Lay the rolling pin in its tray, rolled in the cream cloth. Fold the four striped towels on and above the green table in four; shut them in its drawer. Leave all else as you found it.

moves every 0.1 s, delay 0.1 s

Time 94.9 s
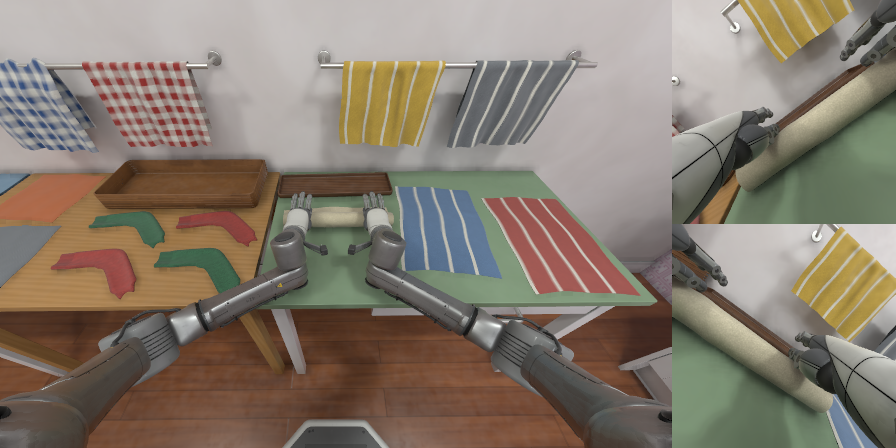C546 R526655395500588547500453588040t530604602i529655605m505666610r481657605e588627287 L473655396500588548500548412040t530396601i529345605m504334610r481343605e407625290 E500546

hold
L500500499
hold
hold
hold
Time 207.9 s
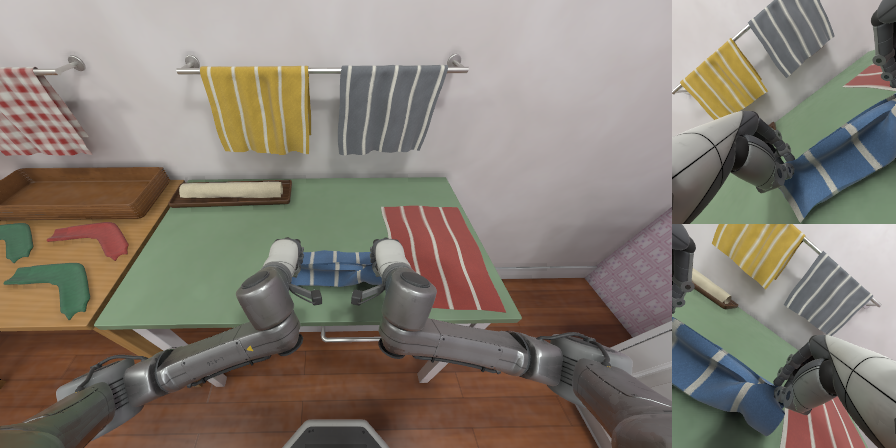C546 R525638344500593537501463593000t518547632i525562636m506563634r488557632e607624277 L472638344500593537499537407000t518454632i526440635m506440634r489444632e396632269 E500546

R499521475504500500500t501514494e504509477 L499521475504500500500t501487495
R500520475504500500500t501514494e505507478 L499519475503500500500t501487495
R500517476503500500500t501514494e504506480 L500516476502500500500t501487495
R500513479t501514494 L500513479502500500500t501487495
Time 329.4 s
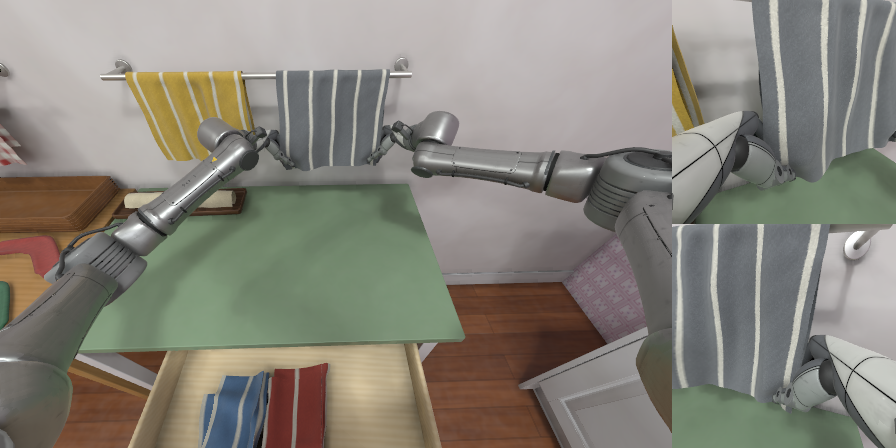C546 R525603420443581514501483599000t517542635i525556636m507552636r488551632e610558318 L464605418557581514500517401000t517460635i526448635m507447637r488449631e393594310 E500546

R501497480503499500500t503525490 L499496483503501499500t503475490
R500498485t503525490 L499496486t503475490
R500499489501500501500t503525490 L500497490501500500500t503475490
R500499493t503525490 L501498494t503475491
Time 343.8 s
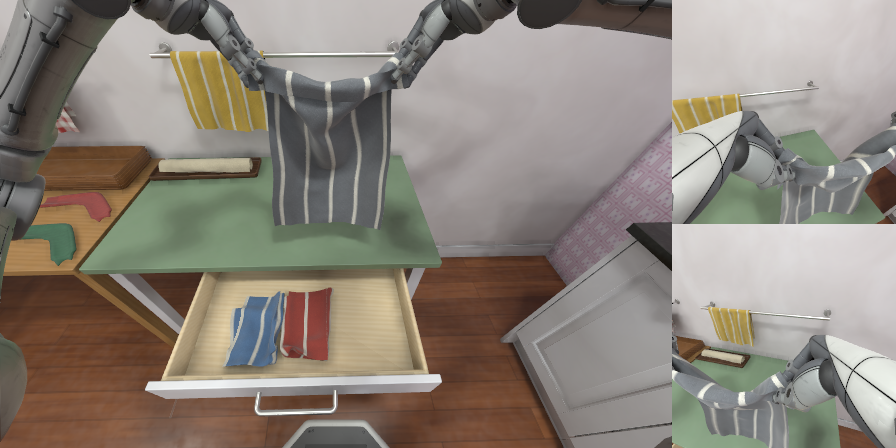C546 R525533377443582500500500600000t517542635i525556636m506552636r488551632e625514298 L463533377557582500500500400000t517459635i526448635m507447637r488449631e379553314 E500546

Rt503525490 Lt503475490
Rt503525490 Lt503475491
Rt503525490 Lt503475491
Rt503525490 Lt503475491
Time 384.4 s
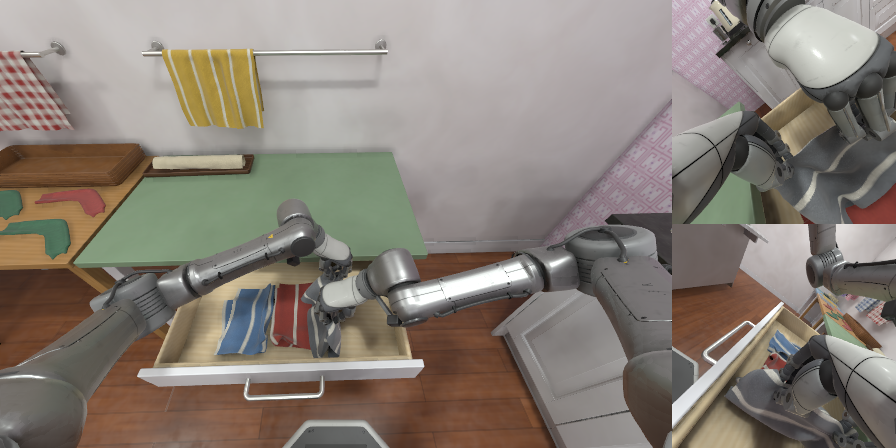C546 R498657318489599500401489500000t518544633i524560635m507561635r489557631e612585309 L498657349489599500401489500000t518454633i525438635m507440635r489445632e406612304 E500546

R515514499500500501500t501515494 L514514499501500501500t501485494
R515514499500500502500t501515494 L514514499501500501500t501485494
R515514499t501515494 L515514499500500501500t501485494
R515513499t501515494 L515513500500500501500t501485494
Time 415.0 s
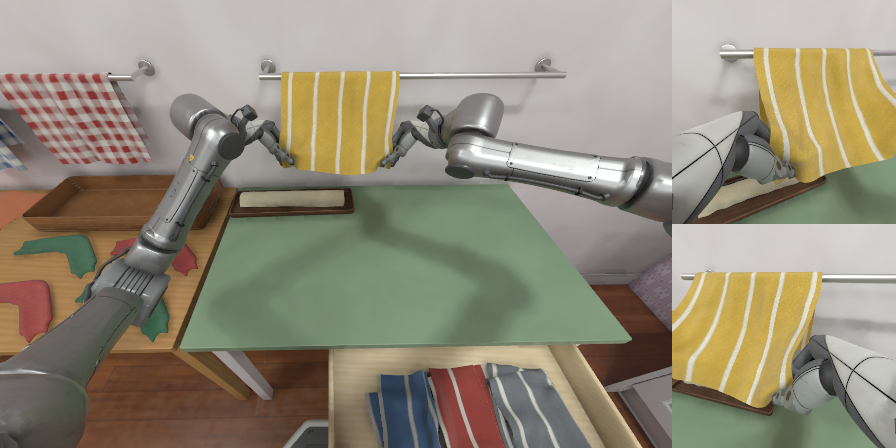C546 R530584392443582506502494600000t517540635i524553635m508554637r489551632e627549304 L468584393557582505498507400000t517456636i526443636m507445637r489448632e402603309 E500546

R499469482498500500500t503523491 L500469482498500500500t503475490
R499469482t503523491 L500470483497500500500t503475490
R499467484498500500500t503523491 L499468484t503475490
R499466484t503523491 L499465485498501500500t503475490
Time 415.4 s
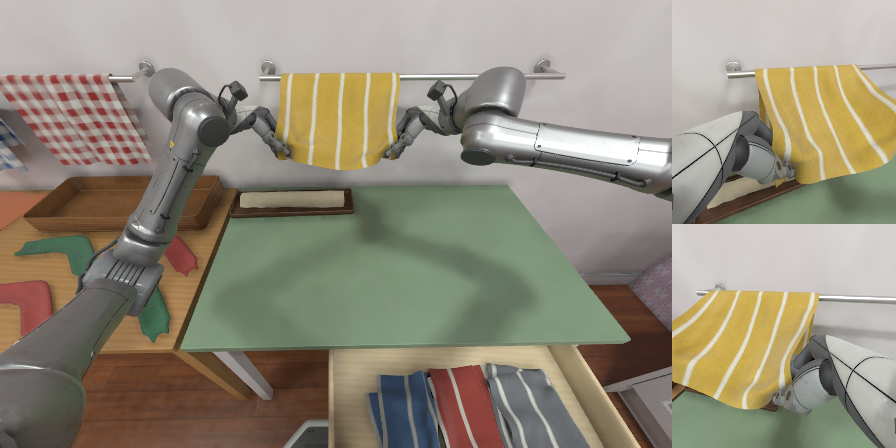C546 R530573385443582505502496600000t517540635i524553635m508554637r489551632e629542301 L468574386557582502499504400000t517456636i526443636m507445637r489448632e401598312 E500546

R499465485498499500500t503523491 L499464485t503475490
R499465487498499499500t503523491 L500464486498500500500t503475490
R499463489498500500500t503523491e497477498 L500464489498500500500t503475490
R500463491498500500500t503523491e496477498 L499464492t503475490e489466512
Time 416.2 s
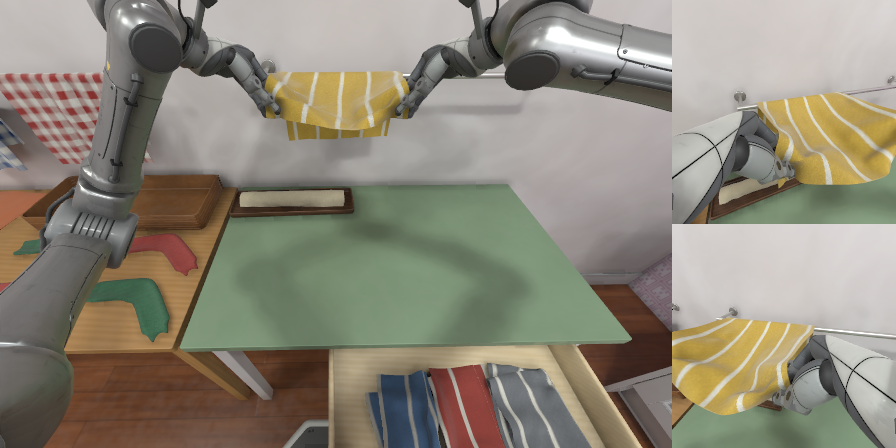C546 R530544377443582501502500600000t517541635i524553635m508554637r489551632e628525298 L468544378557582499498500400000t517456636i526443636m507444637r489448632e395573321 E500546

R500471497t503523491 L499472497t503475490e498475505
R500478498t503523491 L500478498t503475490e500481504
R500485498t503523491 L500484498t503475490e496483501
R499492499t503523491 L500492499t503475490
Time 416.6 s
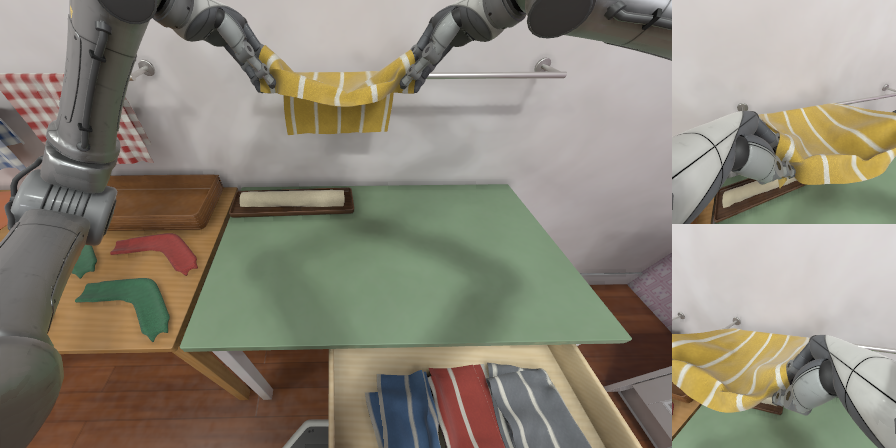C546 R530534377443582501502500600000t517541635i524553635m508554637r489551632e627521298 L468534378557582499498500400000t517456636i526443636m507444637r489448632e393563322 E500546

R499496499t503523491 Lt503475490
Rt503523491 Lt503475490
Rt503523491 Lt503475490
Rt503523491 L500499498t503475490
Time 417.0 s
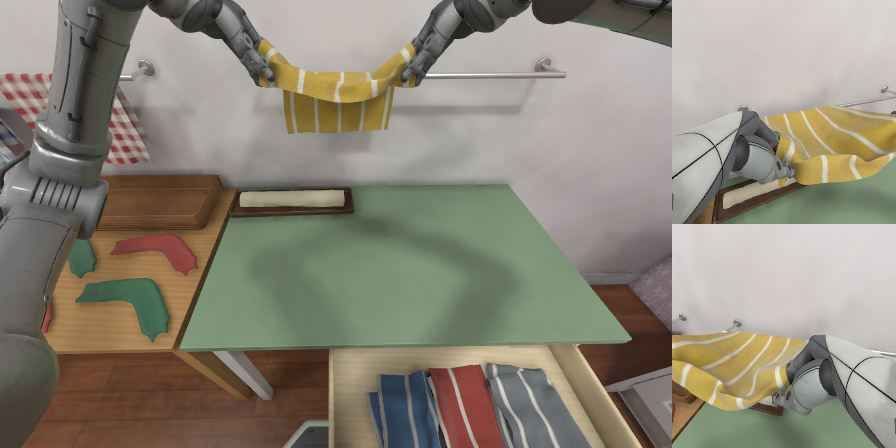C546 R530533377443582501502500600000t517541635i524553635m508554637r489551632e627520298 L468533378557582499498500400000t517456636i526443636m507444637r489448632e393562322 E500546

Rt503523491 Lt503475490
Rt503523491 Lt503475490 B499500500
Rt503523491 Lt503475490 B492500500
Rt503523491 Lt503475490 B479500499
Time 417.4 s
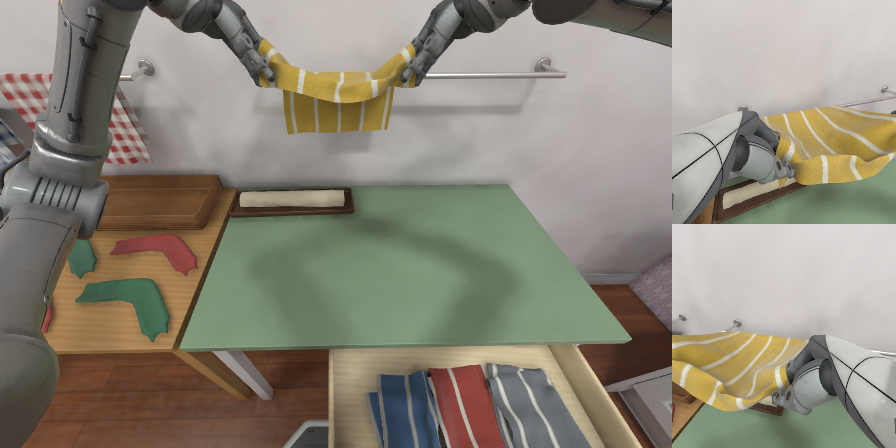C546 R530533377443582501502500600000t517541635i524553635m508554637r489551632e627520297 L468533378557582499498500400000t517456636i526443636m507444637r489448632e393562321 E500546

Rt503523491 Lt503475490 B464500499
Rt503523491 Lt503475490 B451500498
Rt503523491 Lt503475490 B442500498
Rt503523491 Lt503475490 B436501498
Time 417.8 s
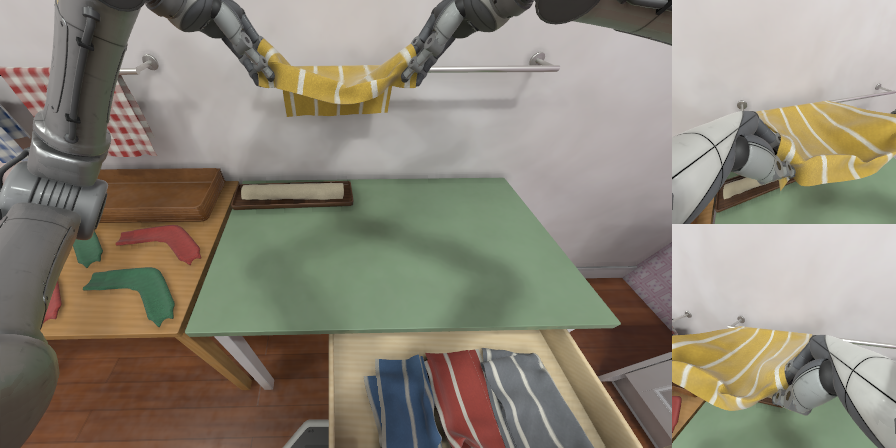C546 R530533375443582501502500600000t517541635i524553635m508554637r489551632e627520293 L468533376557582499498500400000t517456636i526443636m507444637r489448632e393562317 E500546

Rt503523491 Lt503475490 B435501498
Rt503523491 Lt503475490 B438501497
Rt503523491 Lt503475490 B444500498
Rt503523491 Lt503475490 B453500498
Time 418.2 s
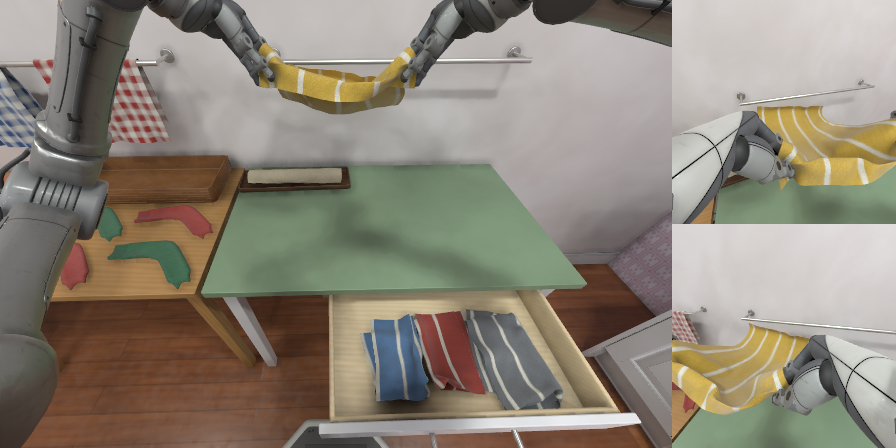C546 R530533377443582501502500600000t517541635i524553635m508554637r489551632e627520297 L468533378557582499498500400000t517456636i526443636m507444637r489448632e393563320 E500546

Rt503523491 Lt503475490 B465500499
Rt503523491 Lt503475490 B480500499
Rt503523491 Lt503475490
Rt503523491 Lt503475490
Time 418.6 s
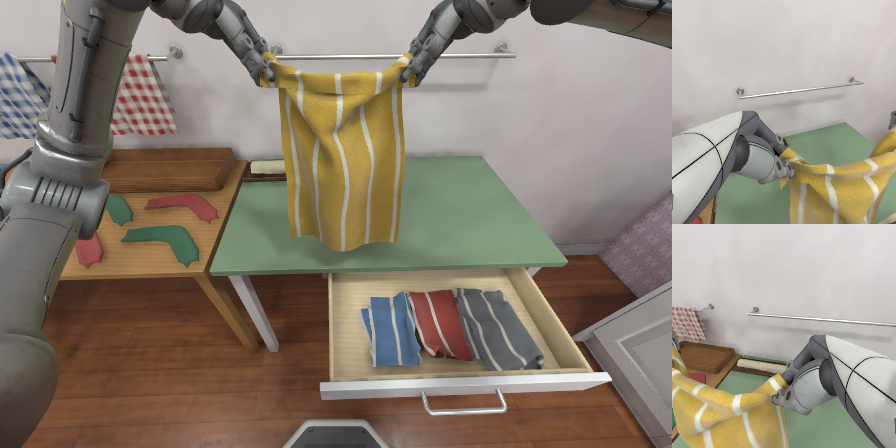C545 R530532378443582501502499600000t517541635i524553635m508554637r489551632e626521301 L468533379557582499498501400000t517456636i526443636m507444637r489448632e393563324 E500546

Rt503523491 Lt503475490
Rt503523491 Lt503475490
Rt503523491 Lt503475490
Rt503523491 Lt503475490
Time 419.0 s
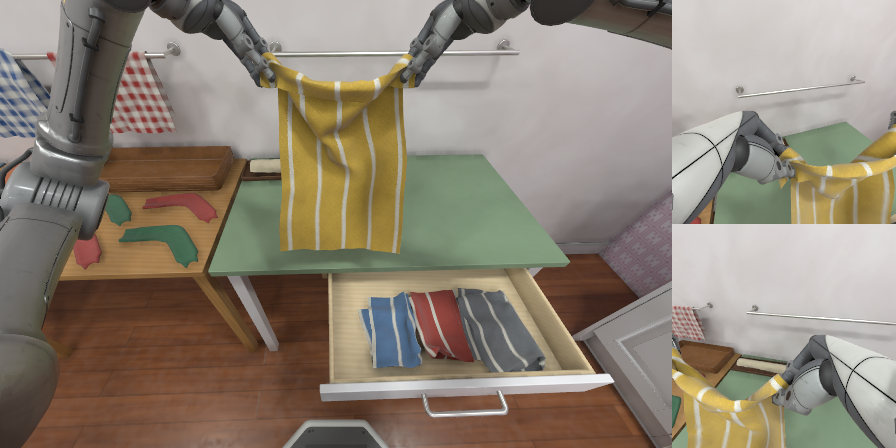C546 R530533376443582501502500600000t517541635i524553635m508554637r489551632e627520297 L468533378557582499498500400000t517456636i526443636m507444637r489448632e393562321 E500546

Rt503523491 Lt503475490
Rt503523491 Lt503475490
Rt503523491 Lt503475490
Rt503523491 Lt503475490
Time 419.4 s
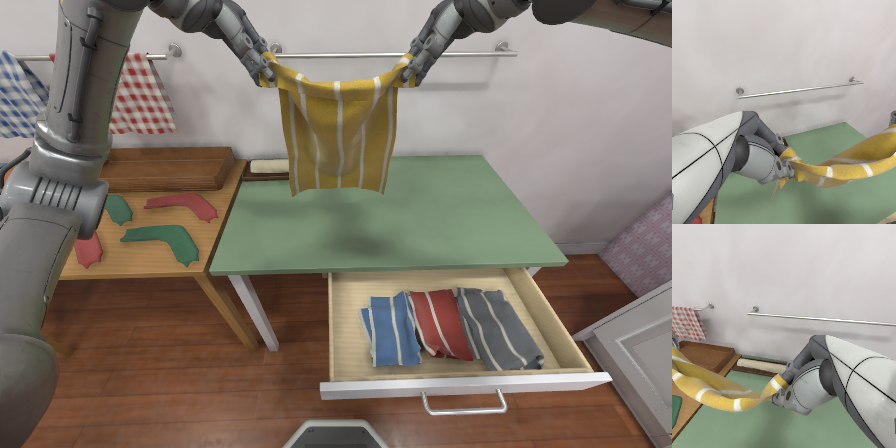C546 R530533377443582501502500600000t517541635i524553635m508554637r489551632e627520298 L468533378557582499498500400000t517456636i526443636m507444637r489448632e393563322 E500546

Rt503523491 Lt503475490
Rt503523491 Lt503475490
Rt503523491 Lt503475490
Rt503523491 Lt503475490
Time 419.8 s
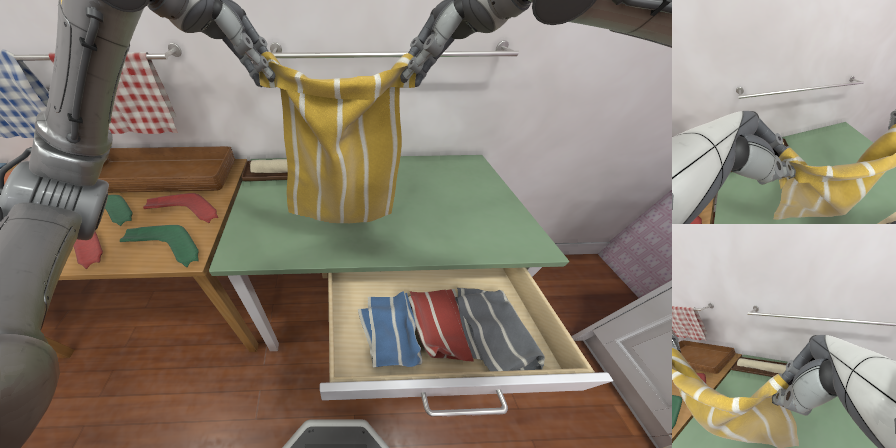C546 R530533377443582501502500600000t517541635i524553635m508554637r489551632e627520298 L468533378557582499498500400000t517456636i526443636m507444637r489448632e393563322 E500546

Rt503523491 Lt503475490
Rt503523491 Lt503475490
Rt503523491 Lt503475490
Rt503523491 Lt503475490
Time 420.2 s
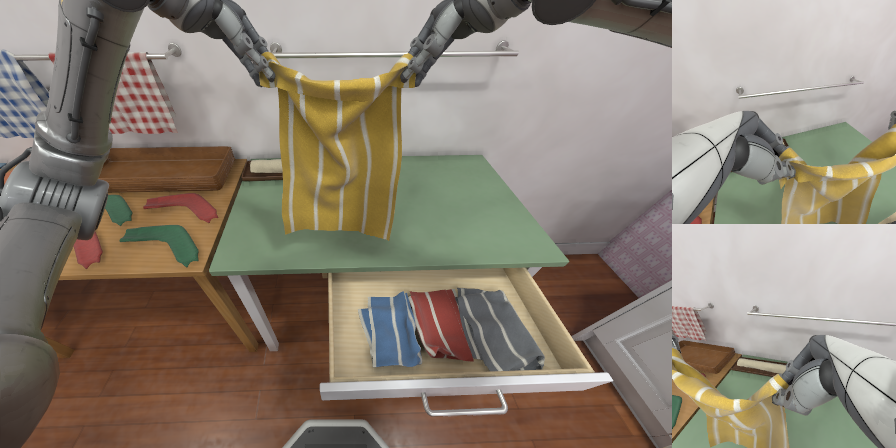C546 R530533377443582501502500600000t517541635i524553635m508554637r489551632e627520298 L468533378557582499498500400000t517456636i526443636m507444637r489448632e393562322 E500546

Rt503523491 Lt503475490
Rt503523491 Lt503475490
Rt503523491 Lt503475490
Rt503523491 Lt503475490
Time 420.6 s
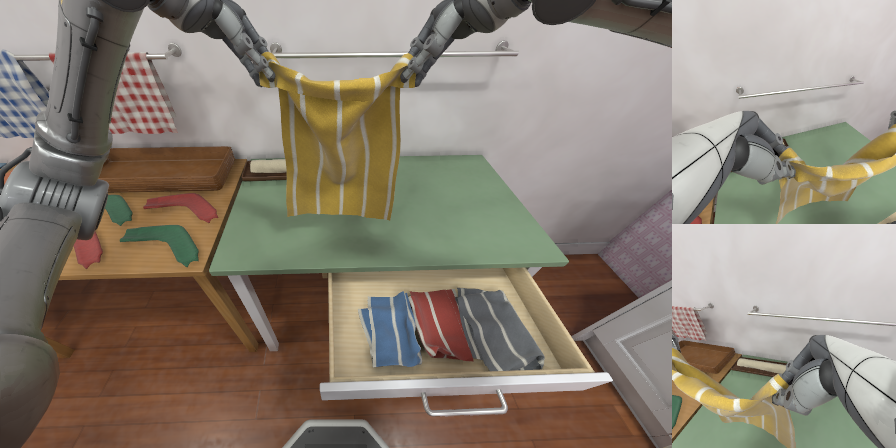C546 R530533377443582501502500600000t517541635i524553635m508554637r489551632e627520298 L468533378557582499498500400000t517456636i526443636m507444637r489448632e393563322 E500546

Rt503523491 Lt503475490
Rt503523491 Lt503475490
Rt503523491 Lt503475490
Rt503523491 Lt503475490
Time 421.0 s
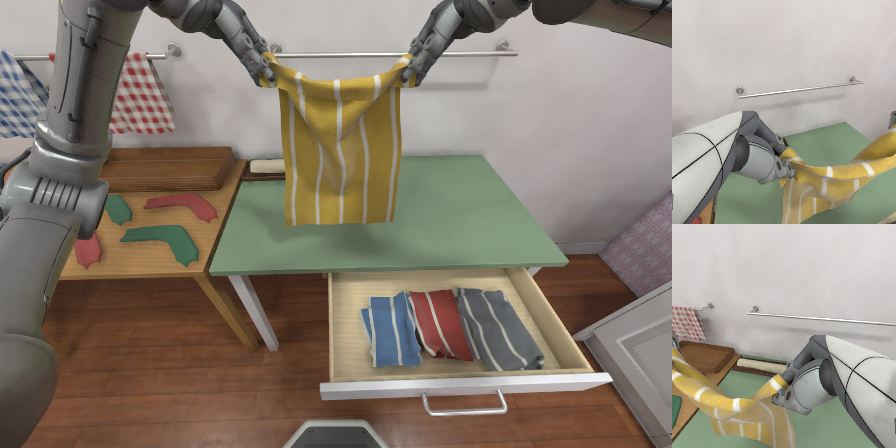C546 R530533377443582501502500600000t517541635i524553635m508554637r489551632e627520298 L468533378557582499498500400000t517456636i526443636m507444637r489448632e393563322 E500546

Rt503523491 Lt503475490
Rt503523491 Lt503475490
Rt503523491 Lt503475490
Rt503523491 Lt503475490
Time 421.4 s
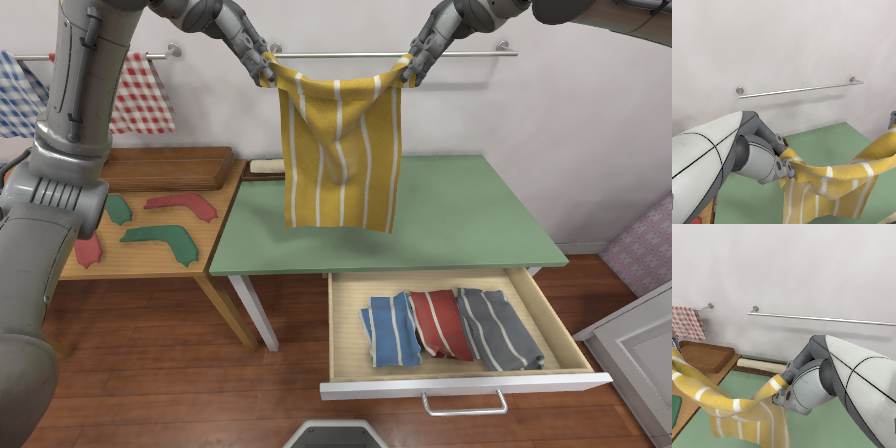C546 R530533377443582501502500600000t517541635i524553635m508554637r489551632e627520298 L468533378557582499498500400000t517456636i526443636m507444637r489448632e393563322 E500546

Rt503523491 Lt503475490
Rt503523491 Lt503475490
Rt503523491 Lt503475490
Rt503523491 Lt503475490
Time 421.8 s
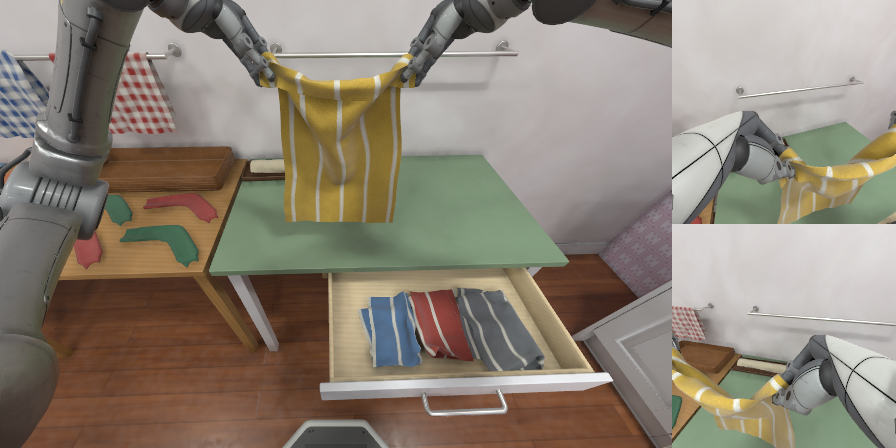C546 R530533377443582501502500600000t517541635i524553635m508554637r489551632e627520298 L468533378557582499498500400000t517456636i526443636m507444637r489448632e393563322 E500546

Rt503523491 Lt503475490
Rt503523491 Lt503475490
Rt503523491 Lt503475490
Rt503523491 Lt503475490
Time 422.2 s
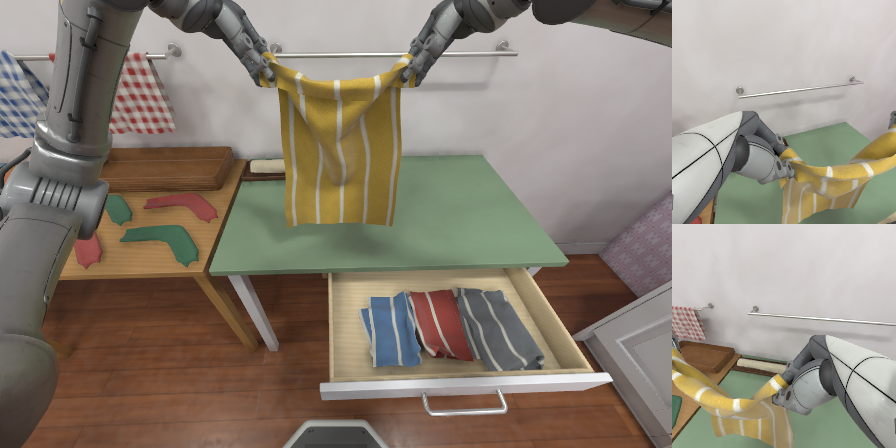C546 R530533377443582501502500600000t517541635i524553635m508554637r489551632e627520298 L468533378557582499498500400000t517456636i526443636m507444637r489448632e393563322 E500546

Rt503523491 Lt503475490
Rt503523491 Lt503475490
Rt503523491 Lt503475490
Rt503523491 Lt503475490
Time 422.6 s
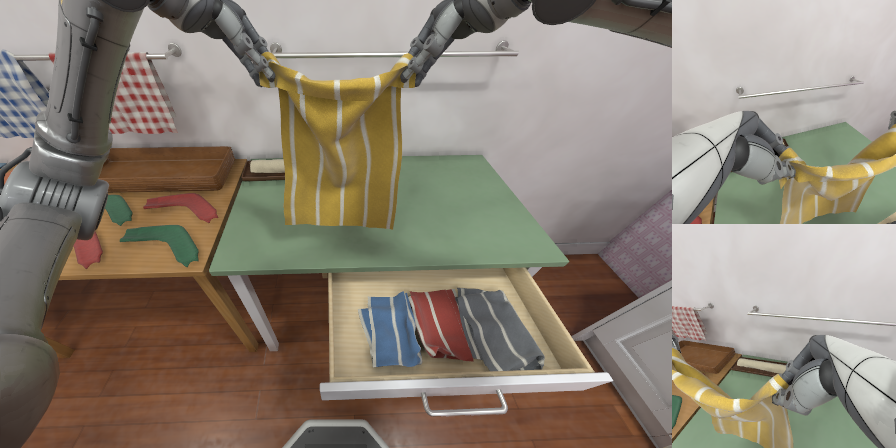C546 R530533377443582501502500600000t517541635i524553635m508554637r489551632e627520298 L468533378557582499498500400000t517456636i526443636m507444637r489448632e393563322 E500546

Rt503523491 Lt503475490
Rt503523491 Lt503475490
Rt503523491 Lt503475490
Rt503523491 Lt503475490
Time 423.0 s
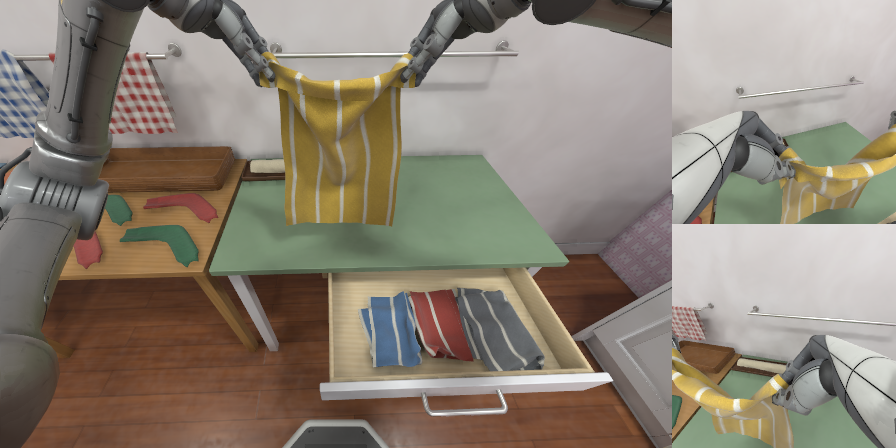C546 R530533377443582501502500600000t517541635i524553635m508554637r489551632e627520298 L468533378557582499498500400000t517456636i526443636m507444637r489448632e393563322 E500546

Rt503523491 Lt503475490
Rt503523491 Lt503475490
Rt503523491 Lt503475490
Rt503523491 Lt503475490
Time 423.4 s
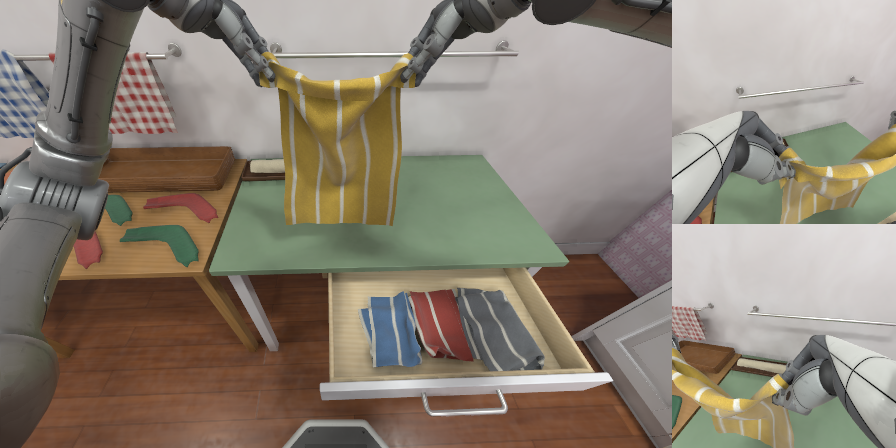C546 R530533377443582501502500600000t517541635i524553635m508554637r489551632e627520298 L468533378557582499498500400000t517456636i526443636m507444637r489448632e393563322 E500546

Rt503523491 Lt503475490
Rt503523491 Lt503475490
Rt503523491 Lt503475490
Rt503523491 Lt503475490
Rt503523491 Lt503475490
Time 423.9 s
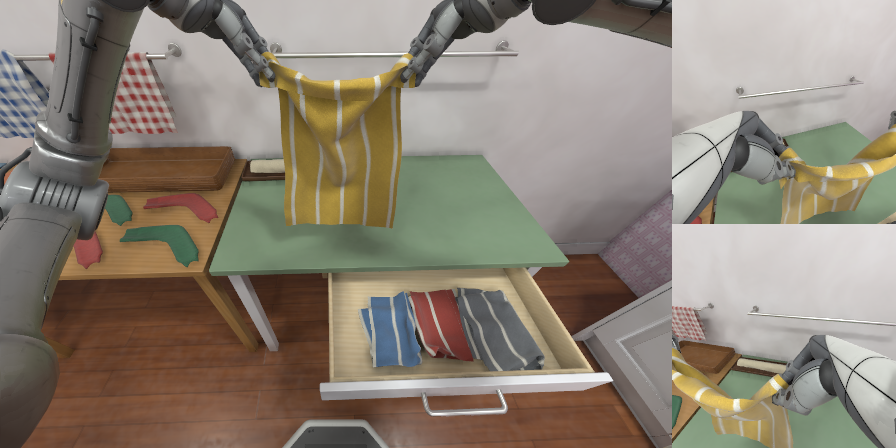C546 R530533377443582501502500600000t517541635i524553635m508554637r489551632e627520298 L468533378557582499498500400000t517456636i526443636m507444637r489448632e393563322 E500546

R500500497t503523491 L499500497t503475490
R501500495t503523491 L499500495t503475490
R502501492t503523491 L498501492t503475490
R503502489t503523491 L497502488t503475490
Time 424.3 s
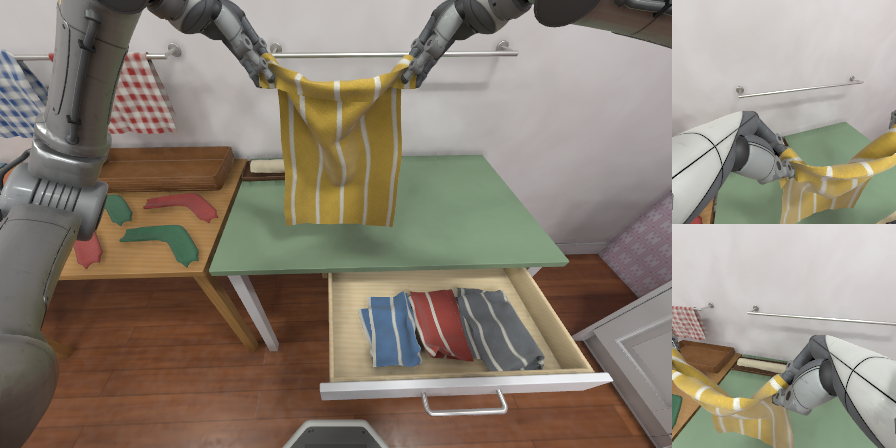C546 R530533375443582501502500600000t517541635i524553635m508554637r489551632e628520297 L468533376557582499498500400000t517456636i526443636m507444637r489448632e392563321 E500546

R503505487t503523491 L497504486t503475490
R504506486t503523491 L497505484500499500500t503475490e490506493
R504507485500499500500t503523491 L497507484t503475490e484500490
R503508485t503523491 L497508485t503475490e481499488
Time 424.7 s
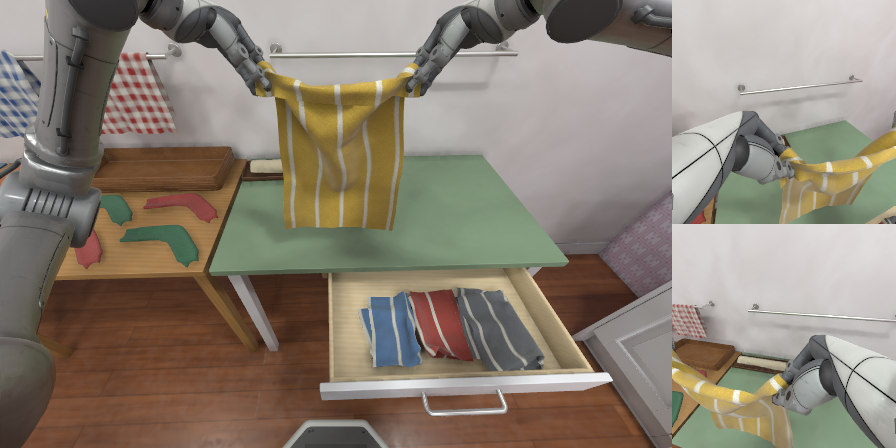C546 R532536370443582501501500600000t517541635i524553635m508554637r489551632e631521293 L467536371557582500499500400000t517456636i526443636m507444637r489448632e388565318 E500546

R502509486t503523491 L498509486t503475490
R500510487t503523491 L499509487t503475490
R500511488t503523491 L499511487t503475490
R500512489t503523491 L499512488t503475490
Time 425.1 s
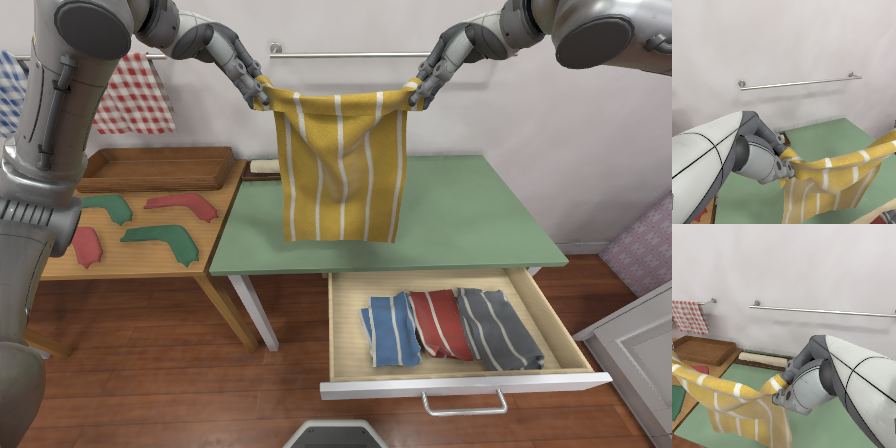C546 R532540365443582501501500600000t517541635i524553635m508554637r489551632e634523290 L466540366557582500499500400000t517456636i526443636m507444637r489448632e383566315 E500546

R500512489t503523491 L500512489t503475490
R500511491t503523491 L500511491t503475490
R500510492t503523491 L500510493t503475490
R500507495t503523491 L499507495t503475490
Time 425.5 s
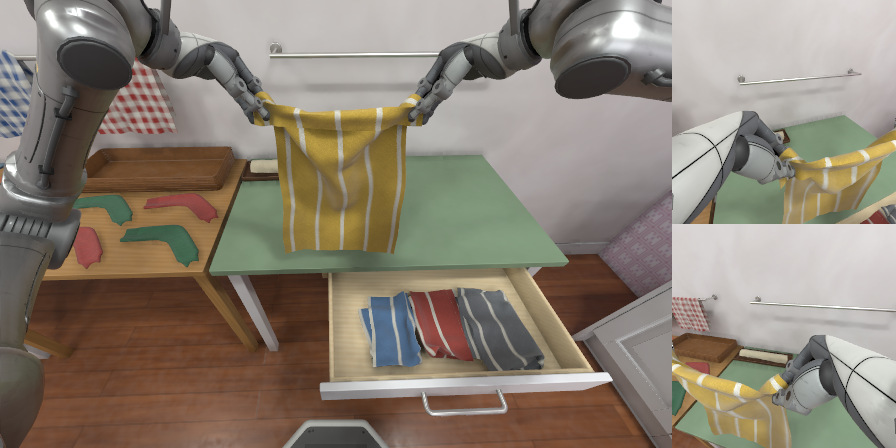C546 R532545362443582501501500600000t517541635i524553635m508554637r489551632e635524288 L466545363557582500499500400000t517456636i526443636m507444637r489448632e382571313 E500546

R499504496t503523491 L500504496t503475490
Rt503523491 Lt503475490
Rt503523491 L500500498t503475490
R500499499t503523491 Lt503475490
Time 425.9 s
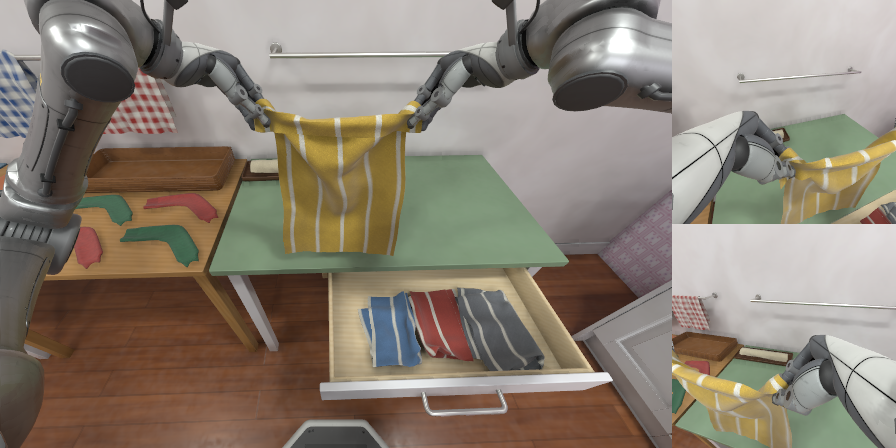C546 R532547361443582501501500600000t517541635i524553635m508554637r489551632e636525288 L466547362557582499499500400000t517456636i526443636m507444637r489448632e381571312 E500546

Rt503523491 Lt503475490
Rt503523491 Lt503475490
Rt503523491 Lt503475490
Rt503523491 Lt503475490
Rt503523491 Lt503475490
R500502500t503523491 L500502500t503475490
R500506501t503523491 L500506501t503475490
R500512504t503523491 L499512504500499500500t503475490
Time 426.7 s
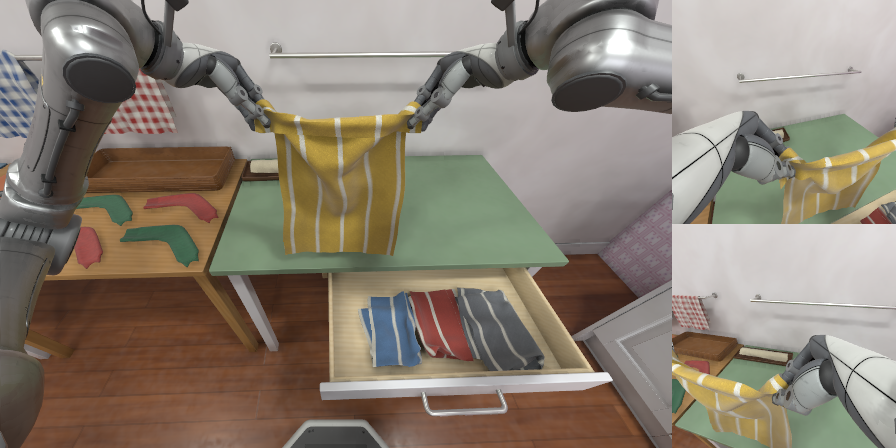C546 R532548362443582500501500600000t517541635i524553635m508554637r489551632e636526288 L466548362557582499499500400000t517456636i526443636m507444637r489448632e381572312 E500546

R500516506t503523491 L499515506t503475490
R500519509t503523491 L500519509t503475490
R500520512t503523491 L500520512t503475490
R500519516t503523491 L500520515500500499500t503475490
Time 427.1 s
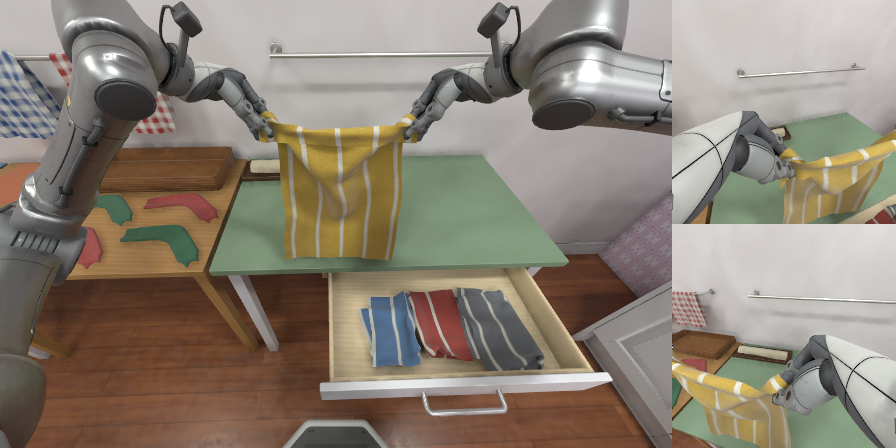C546 R532555366443582500501500600000t517541635i524553635m508554637r489551632e635530291 L466555366557582500500500400000t517456636i526443636m507444637r489448632e381578310 E500546

R500519518t503523491 L499519518t503475490
R500518520t503523491e494511512 L499518520t503475490
R499518520t503523491e492509513 L499517521t503475490
R500517520t503523491e492511513 L500518520t503475490
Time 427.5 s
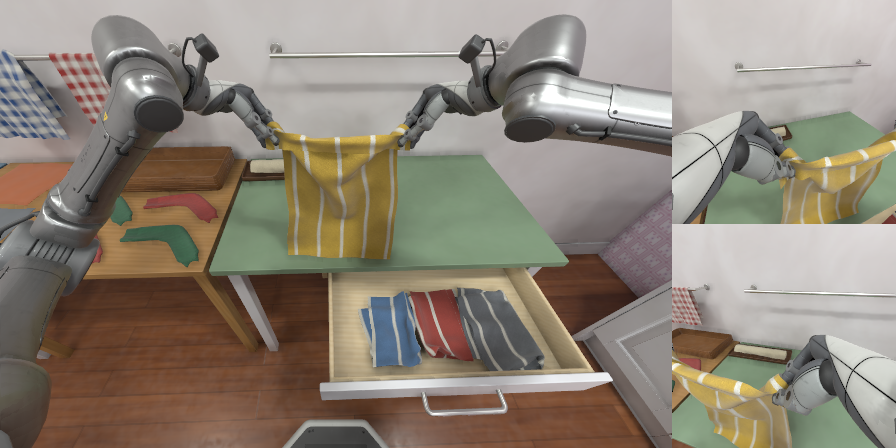C546 R533563374443582500501500600000t517541635i524553635m508554637r489551632e633534295 L466563375558582499499499400000t517456636i526443636m507444637r489448632e383582310 E500546

R500517519t503523491 L500517519t503475490
R500517519t503523491 L500518518t503475490
R500518518t503523491 L500518518t503475490
R500518518t503523491 L500519519t503475490
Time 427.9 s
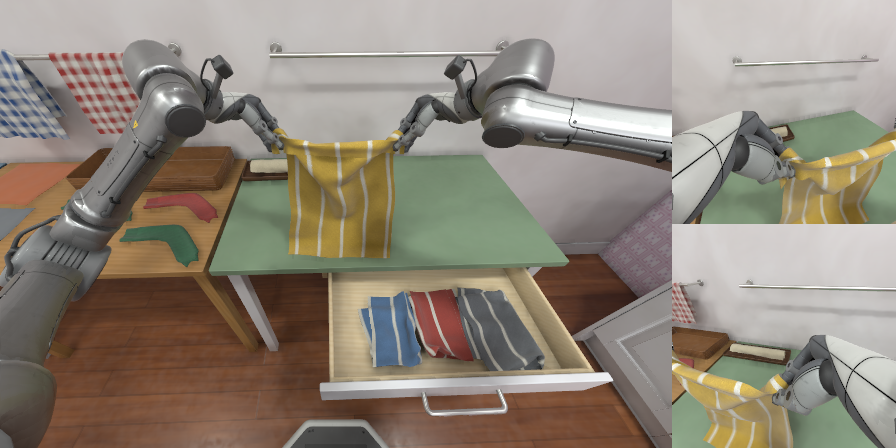C546 R533571383443582500501500600000t517541635i524553635m508554637r489551632e631539299 L466571383558582499499500400000t517456636i526443636m507444637r489448632e386586310 E500546

R500518519t503523491 L500518519t503475490
R500518519t503523491 L500518518t503475490
R500519518t503523491 L499518518t503475490
R500518518t503523491 L499518519t503475490
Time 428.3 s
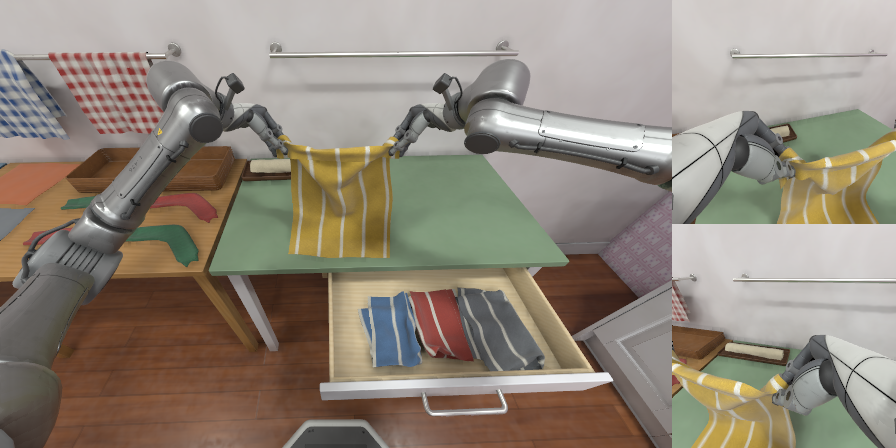C546 R533579391443582500500500600000t517541635i524553635m508554637r489551632e627544303 L466579391558582499499500400000t517456636i526443636m507444637r489448632e388589310 E500546

R500518519t503523491 L500518518t503475490
R499518519t503523491 L500518518t503475490
R500518519t503523491 L500518519t503475490
R500518518500500500500t503523491 L500518519t503475490
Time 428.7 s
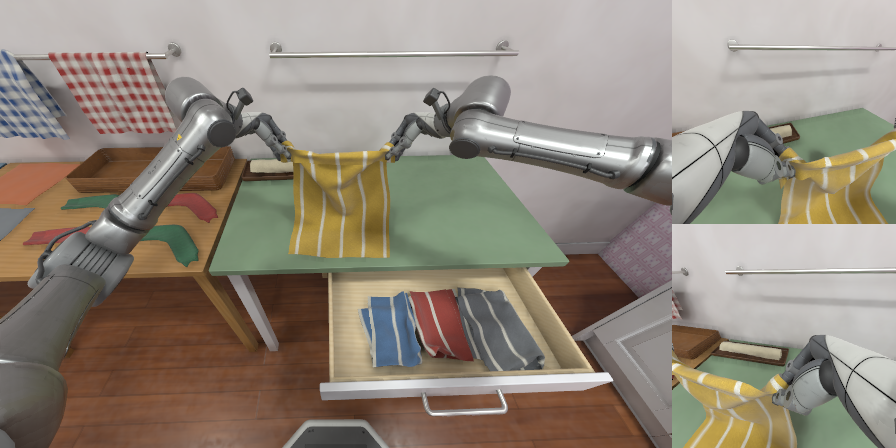C546 R533586399443582500500500600000t517541635i524553635m508554637r489551632e623549308 L466586399558582499499500400000t517456636i526443636m507444637r489448632e392591311 E500546

R500518518t503523491e487506512 L500518518t503475490
R500518518499500500500t503523491e486507512 L499518518499500500500t503475490
R499517519t503523491e485509512 L499518518t503475490
R500518519499501500500t503523491 L500518519499499500500t503475490
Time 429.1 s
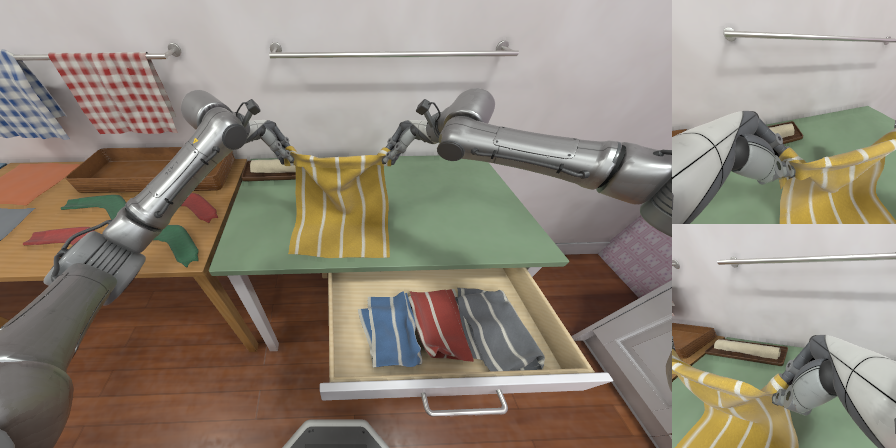C546 R533595407442582498500502600000t517541635i524553635m508554637r489551632e619552312 L466595407558582498499498400000t517456636i526443636m507444638r489448632e396592313 E500546

R500518519499501500500t503523491 L500519519499499500500t503475490
R500518518498500500500t503523491 L500518518498500500500t503475490
R500519518t503523491 L500518518t503475490
R500518518499500499500t503523491 L499517518499499501500t503475490
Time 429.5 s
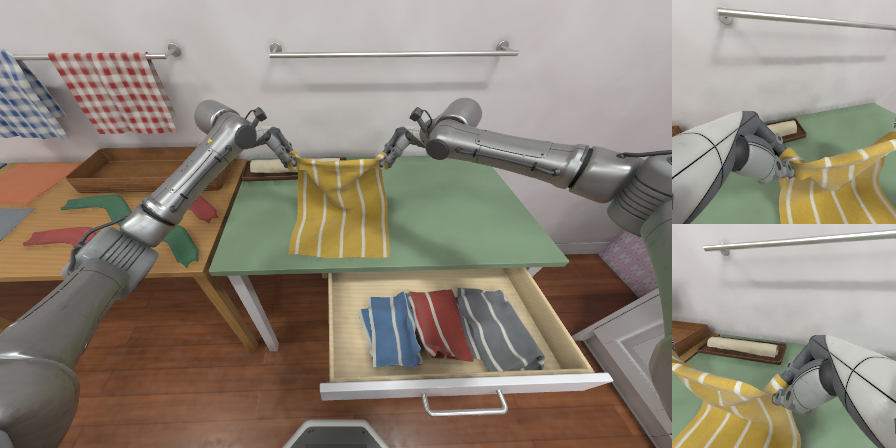C546 R533603415442582496500504600000t517541635i524553635m508554637r489551632e612556316 L466602415558581496499496400000t517456636i526443636m507444638r489448632e401592316 E500546

R500518518499501499500t503523491 L500519518499499500500t503475490
R500516517499501500500t503523491 L500517517499500500500t503475490
R499515515t503523491 L500514515499500500500t503475490
R500511511499500500500t503523491 L499510511t503475490
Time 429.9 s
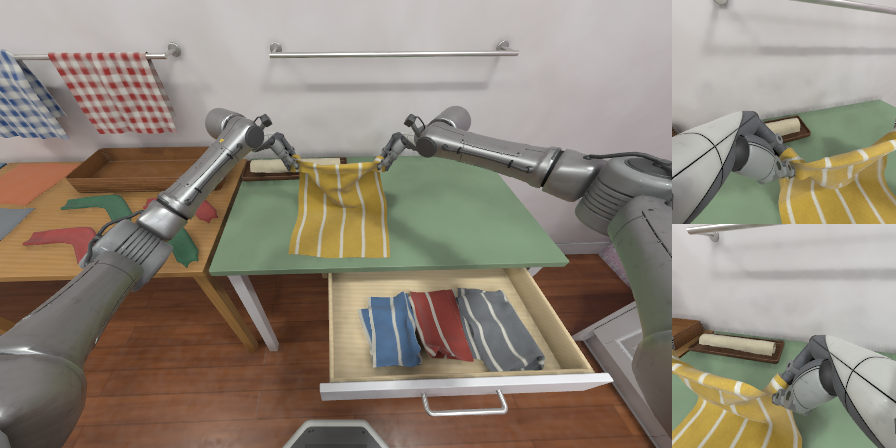C546 R533610422442582495500506600000t517541635i524553635m508554637r489551632e605560320 L466610423558581494499493400000t517455636i526443636m507444638r489448632e406590319 E500546

R500507507t503523491 L500507507t503475490
R500502503t503523491 L500503503t503475490
Rt503523491 Lt503475490
Rt503523491 Lt503475490
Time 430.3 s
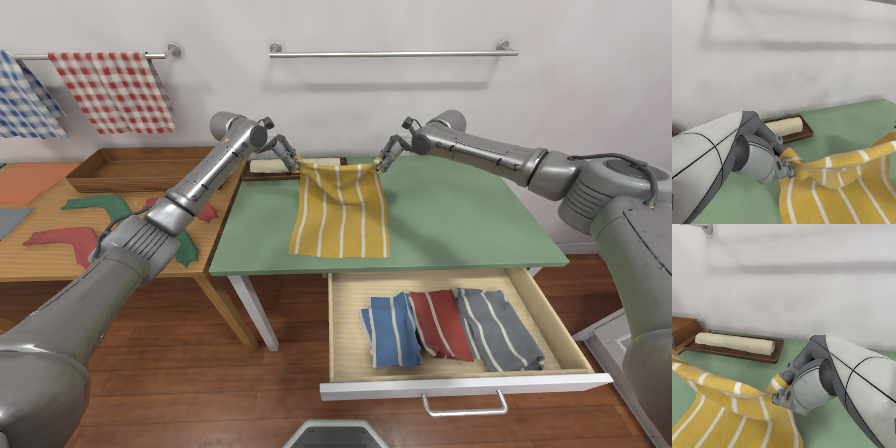C546 R533612425442582494500507600000t517541635i524553635m508554637r489551632e602561322 L466612425558582494499493400000t517455636i526443636m507444638r489448632e408590320 E500546

R500499498t503523491 L500499498t503475490
Rt503523491 Lt503475490
Rt503523491 Lt503475490
Rt503523491 Lt503475490
Rt503523491 Lt503475490
Rt503523491 Lt503475490
R500499498t503523491 L500499498499500500500t503475490
R501500496498500500500t503523491 L501500498497500500500t503475490
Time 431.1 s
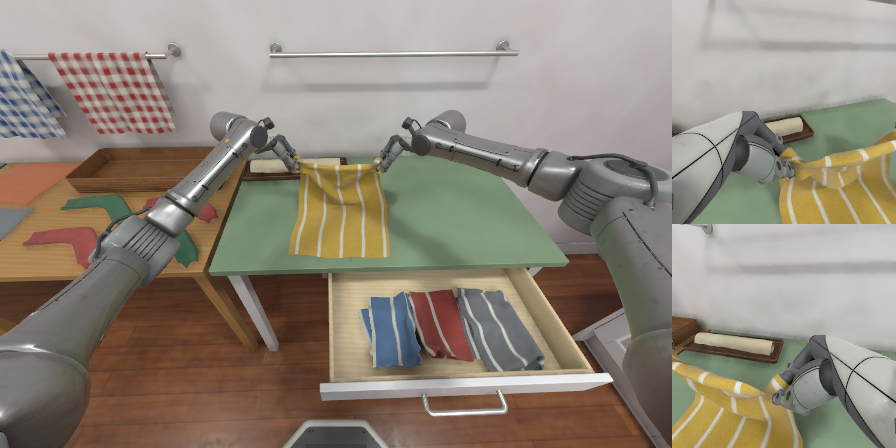C546 R533612425443582494500507600000t517541635i524553635m508554637r489551632e603561322 L466612425558582494500493400000t517455636i526443636m507444638r489448632e408590320 E500546

R502500493495500500500t503523491 L503501496495500500500t503475490
R503501491492500500500t503523491 L504502494492500500500t503475490
R504503488489501500500t503523491 L505503492490500500500t503475490
R504506485487501499500t503523491 L505504490487500500500t503475490
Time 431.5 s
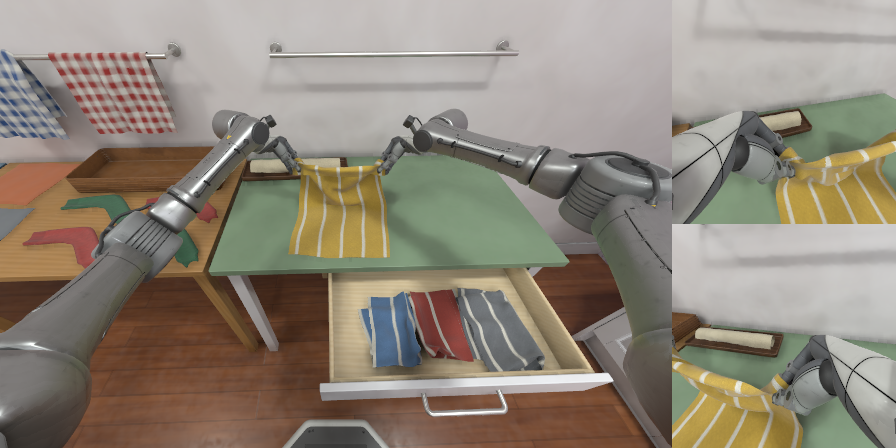C546 R534614421442580486501517598000t517541635i524553635m508554637r489551632e602560322 L468614423558580486500483402000t517455636i526443636m507444638r489448632e410588322 E500546

R504507482486500499500t503523491 L504507488486500501500t503475490
R502508481487500500500t503523491e493496505 L502508486486501501500t503475490
R500509480487500500500t503523491e493499504 L501510484487501500500t503475490
R500511479488500500500t503523491e495503502 L499512481488500500500t503475490
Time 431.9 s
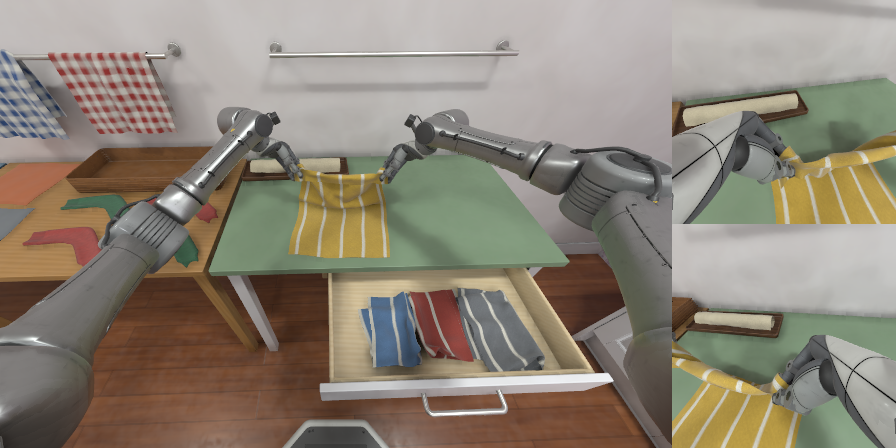C546 R535617414442577472501536593000t517541635i524553635m508554637r489551632e602558322 L469617417557576470499464407000t517455635i526443636m507444638r489448632e413585324 E500546

R499514478488499500500t503523491e494506502 L499514478488500500500t503475490
R500515478488499500500t503523491 L499515477488500500500t503475490
R499516478488500500500t503523491 L500516477488500500500t503475490
R500516479488500500500t503523491 L500516478488500500500t503475490
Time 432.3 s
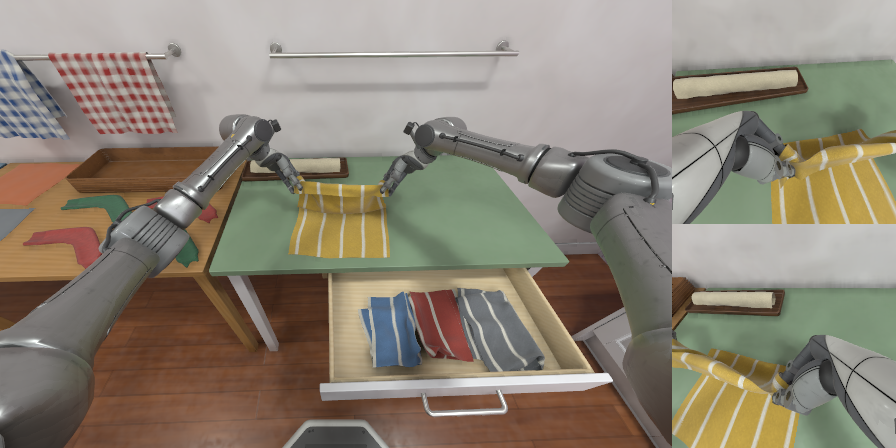C546 R535624405442570459501551586000t517541635i524553635m508554637r489551632e602560322 L469624408557570458500449414000t518455635i526443636m507444638r489448632e413588322 E500546

R500516479488500500500t503523491 L499515478488501500500t503476490
R500516479488500500500t503523491 L499516479489501500500t503476490
R499516479489500499500t503523491 L500516479489500500500t503476490
R500516480489500499500t503523491 L500516479489500501500t503476490
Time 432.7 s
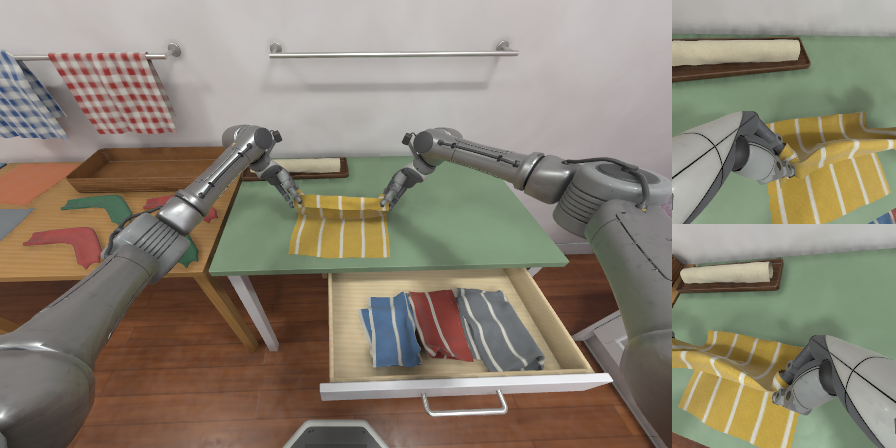C546 R535630396442563448501564577000t517541635i524553635m508554637r489551632e601563322 L469630400557563447500436424000t518455635i526443636m507444638r489448632e412591321 E500546

R500517480489499500500t503523491 L500516479488500501500t503476490
R500517480489499500500t503523491 L500516480488500500500t503476490
R499516479489500500500t503523491 L500516479489500500500t503476491
R500515479490500500500t503523491 L499515479490501500500t503476491
